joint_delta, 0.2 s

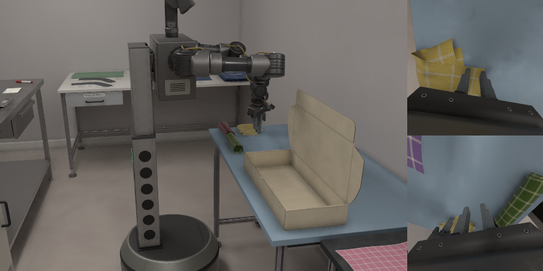R joints 90 15 -110 106 -63 -9 57, 473 -73 103, 6 14 -99, -85 -52 -12, 25. L joints 86 4 -126 76 -54 5 -18, 541 95 14, 0 1 -100, -5 -100 -1, 22. Torso joints 790. Base. Camera -221 -1989 776, 20 92 -34, 98 -21 -1

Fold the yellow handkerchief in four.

R500499500498500501499500 L497507501503508496497495 B500500500
